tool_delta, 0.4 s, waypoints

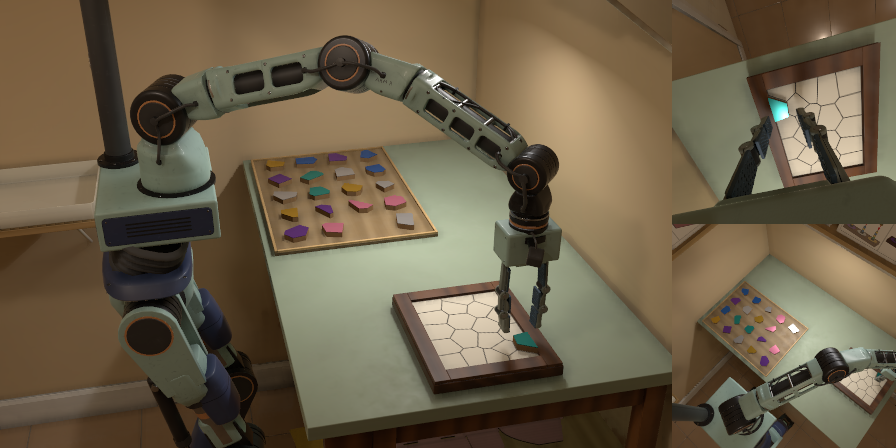R 297 829 1212, 0 100 0, -98 0 -21, 45. Base. Camera 907, -1 47 89, 100 3 0

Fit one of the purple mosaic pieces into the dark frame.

R349554489500500486501 B500500500
